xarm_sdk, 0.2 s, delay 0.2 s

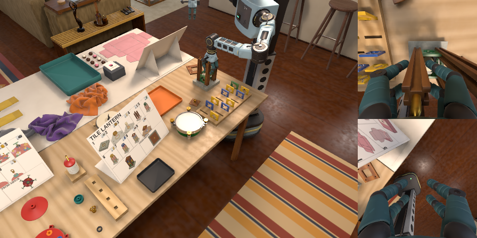R 379 -320 275, 1 0 -100, -31 -95 -1, 36, tips 19 -26 131, 19 26 131, -19 26 131, -19 -25 131. L 416 219 146, 0 0 -100, 48 -88 -1, 31, tips 19 23 131, 19 -24 131, -19 -10 127, -19 9 127. Base. Camera 979 1539 1157, -17 -67 -72, -97 26 -1
right.set_servo_cartesian([379.0, -319.6, 274.8, -179.7, -0.3, -17.8])
right.set_gripper_position(274)
right.move_thumb(18.6, -26.0, 131.2)
right.move_index(18.6, 26.2, 131.3)
right.move_middle(-18.6, 25.9, 131.1)
right.move_ring(-18.6, -25.5, 130.8)
left.set_servo_cartesian([416.4, 218.6, 145.8, -179.7, 0.0, 28.7])
left.set_gripper_position(235)
left.move_thumb(18.6, 23.2, 131.4)
left.move_index(18.6, -23.8, 130.9)
left.move_middle(-18.6, -9.5, 127.3)
left.move_ring(-18.6, 9.1, 126.8)
base.move(0.0, 0.0, 0.0)

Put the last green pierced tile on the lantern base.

right.set_servo_cartesian([378.9, -319.6, 274.8, -179.7, -0.3, -17.8])
right.set_gripper_position(276)
right.move_thumb(18.6, -26.4, 131.0)
right.move_index(18.6, 26.5, 130.8)
right.move_middle(-18.6, 25.2, 130.9)
right.move_ring(-18.6, -25.7, 130.8)
left.set_servo_cartesian([416.5, 218.7, 162.6, -179.8, 0.0, 28.7])
left.set_gripper_position(237)
left.move_thumb(18.6, 24.0, 131.3)
left.move_middle(-18.6, -11.3, 127.3)
left.move_ring(-18.6, 10.8, 126.9)
